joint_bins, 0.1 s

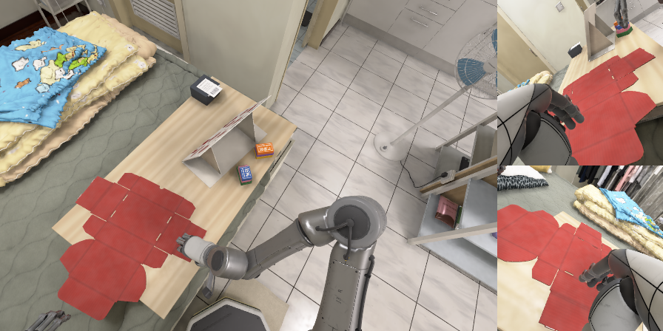R joints 117 61 -133 142 24 -35 111, 490 -79 270, -4 7 -100, 86 52 0, 104, tips 9 -10 133, 25 111 135, 6 113 135, -11 113 131. L joints 108 113 -135 141 64 -15 19, 469 356 258, 16 -12 -98, -75 63 -20, 75, tips 11 -5 134, 25 -96 135, 6 -96 136, -11 -97 131. Torso joints 631. Base. Camera 397 -134 1140, 33 -28 -90, -45 -88 11

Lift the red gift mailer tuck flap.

128 128 128 128 128 128 128 255 128 128 128 128 128 128 128 128 128 128 128 128 128 128 128 128 128 128 128 178 127 132 128 126 124 128 127 146 119 127 142 124 128 128 128 128
